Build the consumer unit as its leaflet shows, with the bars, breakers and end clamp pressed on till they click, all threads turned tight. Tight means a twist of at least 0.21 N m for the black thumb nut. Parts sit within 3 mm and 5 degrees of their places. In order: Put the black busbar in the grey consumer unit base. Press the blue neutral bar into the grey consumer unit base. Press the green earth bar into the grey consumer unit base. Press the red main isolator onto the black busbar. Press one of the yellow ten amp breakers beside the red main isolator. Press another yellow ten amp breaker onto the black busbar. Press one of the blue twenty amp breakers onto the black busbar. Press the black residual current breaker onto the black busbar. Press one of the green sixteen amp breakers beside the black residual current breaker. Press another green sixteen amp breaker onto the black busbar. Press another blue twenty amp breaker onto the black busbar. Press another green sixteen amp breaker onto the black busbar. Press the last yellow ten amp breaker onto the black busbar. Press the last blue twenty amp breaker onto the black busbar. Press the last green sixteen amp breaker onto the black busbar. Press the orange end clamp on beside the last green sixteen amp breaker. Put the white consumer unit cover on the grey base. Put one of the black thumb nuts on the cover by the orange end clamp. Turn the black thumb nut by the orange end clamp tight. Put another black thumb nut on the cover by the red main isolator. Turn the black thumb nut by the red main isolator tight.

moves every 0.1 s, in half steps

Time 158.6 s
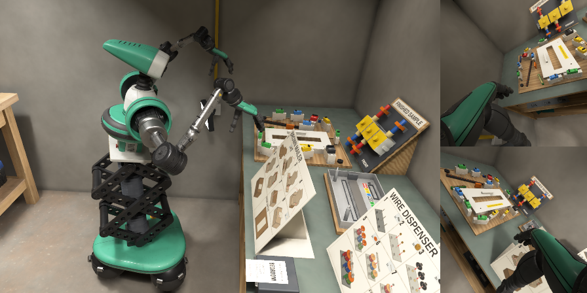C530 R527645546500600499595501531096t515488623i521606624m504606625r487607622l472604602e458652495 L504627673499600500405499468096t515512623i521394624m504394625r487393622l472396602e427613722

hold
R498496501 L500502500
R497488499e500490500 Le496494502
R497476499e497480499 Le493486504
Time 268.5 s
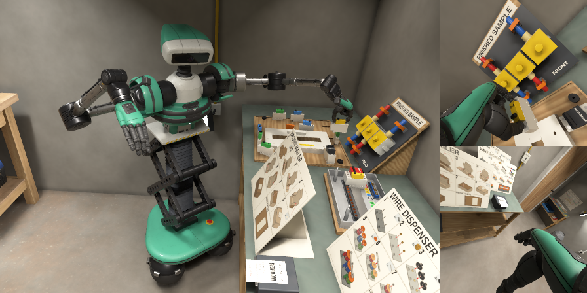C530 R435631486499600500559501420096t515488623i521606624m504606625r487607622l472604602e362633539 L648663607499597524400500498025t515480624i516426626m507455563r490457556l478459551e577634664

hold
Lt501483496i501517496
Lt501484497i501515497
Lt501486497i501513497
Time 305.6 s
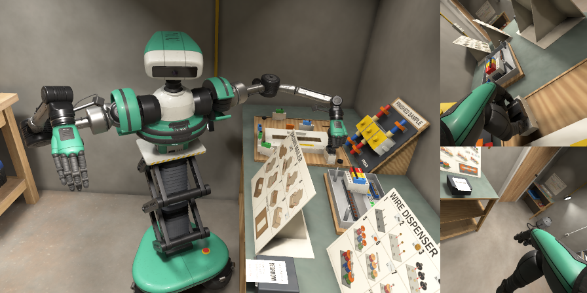C530 R405630441499600500544501410096t515488623i521606624m504606625r487607622l472604602e343633505 L637691588500600500504500600022t515478624i515425625m507456571r490460563l479460557e563630637

Lt503465488i506538486m500500497r500500497
L500496500t502472491i503532490m500500497r500500497l500500498
L500478500t502478495i502525494m500500497r500500497l500500498
L498452501t502484497i504518497m500500497l500500498
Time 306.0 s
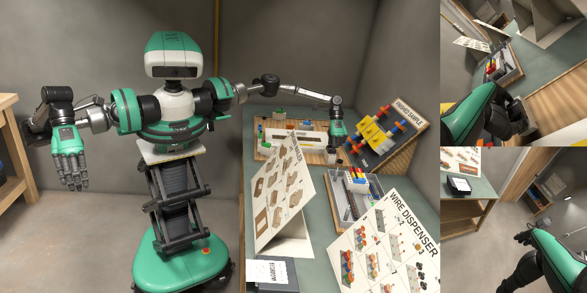C530 R405630441499600500544501410096t515488623i521606624m504606625r487607622l472604602e343633505 L637689588500600500504500600023t515479624i514426625m507456567r490460559l479460554e563630637

L498418501t502488498i503514498m500500497r500499498l500499498
L498394496500496500500t501490498i501510498m500500497
L500388469500484500500t501491499i500508499m500499498l500499499
L502402438500468500500t501487498i501513498r499499499l500499499
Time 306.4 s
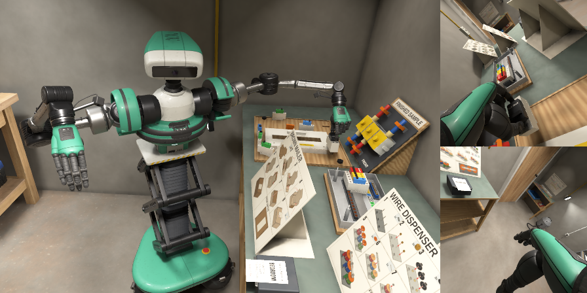C530 R405630441499600500544501410096t515488623i521606624m504606625r487607622l472604602e343633505 L637670586501600500500500600025t515481624i515426625m507456563r490459557l479459552e562628638

L503438404498452501500t501479495i502520495r499498499e503498496
L505470383499438503500t502476494i503523494e506500490
L505490369499432503500t502477494e515500477
L505498369500430500500t502478495i503521495
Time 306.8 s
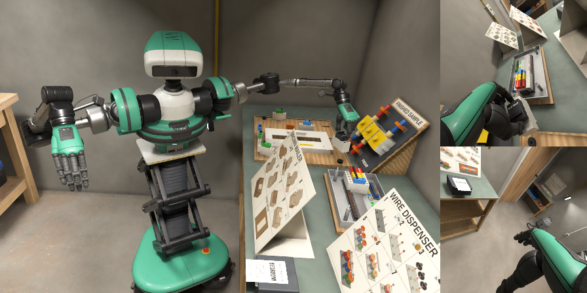C530 R405630441499600500544501410096t515488623i521606624m504606625r487607622l472604602e343633505 L638662564500600500461500592025t515480624i515426625m507455563r490458556l478458551e564627635

L504502368500432500500t501479495i502520495r500499499
L504498368500430500500t501480496
L505500369500430500500i502519496
L505498369499430498500t501481496
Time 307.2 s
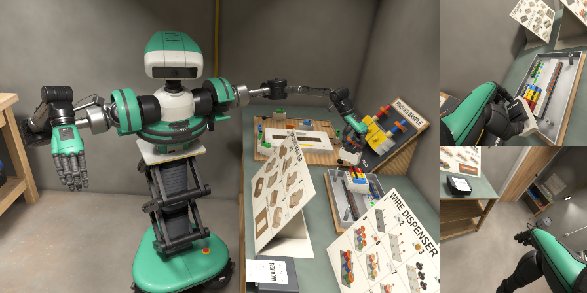C530 R405630441499600500544501410096t515488623i521606624m504606625r487607622l472604602e343633505 L639662538500600501423499564025t515480624i515426625m507455563r490457556l478458551e572631621

L506498371500432500500t501482496i502517496e534528364
L505500378500436500500t501483497i502517497e524514353
L504500402502448499500t501484497i502516497m500500499
L501500432502462499500i502515497
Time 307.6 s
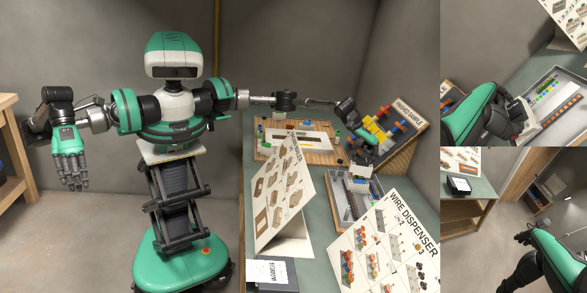C530 R405631440499600501544501410096t515488623i521606624m504606625r487607622l472604602e343633505 L640662514500600500403500525025t515480625i515426626m507455563r490457556l478458551e577635593

L501498466502480499500t501485497i502514497
L499498489499492498500t501486497i502513497
Lt501487498i502513498
Lt501485497i502515497
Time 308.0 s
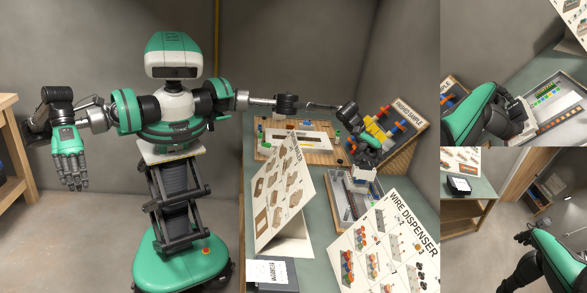C530 R405630441499600500544501410096t515488623i521606624m504606625r487607622l472604602e343633505 L640662509500600500401500516025t515480624i515426625m507455562r490457556l478458551e577635587

L500502500t501479495i502521495m500500501
L507524501500498500500
L511548503497496499500
L509572504t502480496i503519496
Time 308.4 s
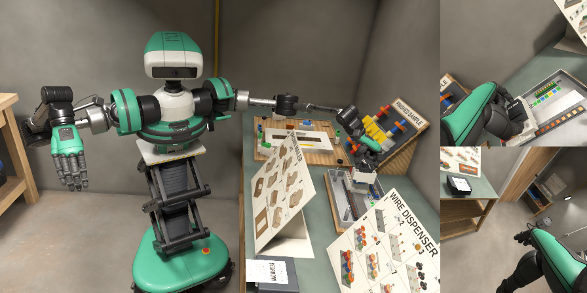C530 R405630440499600500544501410096t515488623i521606624m504606625r487607622l472604602e343633505 L641667510501600499401501515025t515480624i515426625m507455563r490457556l478458551e577636587

L505582504t502481496
L503576505t502482496i502518496m500500499
L500556504
L499536503
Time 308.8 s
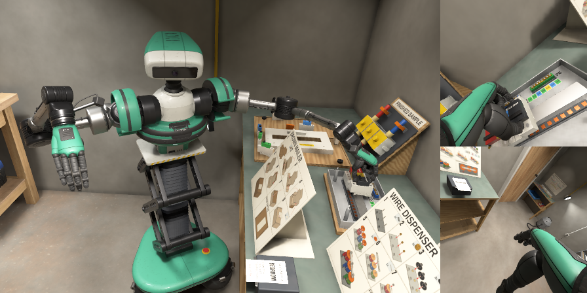C530 R405630441499600500544501410096t515488623i521606624m504606625r487607622l472604602e343633505 L642682511501600499401501514025t515480624i515426625m507455563r490457556l478458551e576641590

L499522503
L499512503
hold
hold
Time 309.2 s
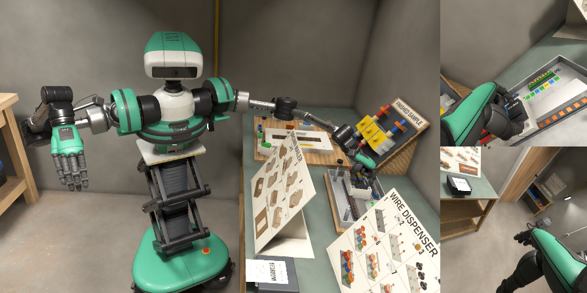C530 R405630441499600500544501410096t515488623i521606624m504606625r487607622l472604602e343633505 L642685511501600498401501514025t515480624i515426625m507455562r490457556l478458551e576641591

hold
L502498504
L502494504
L502494504
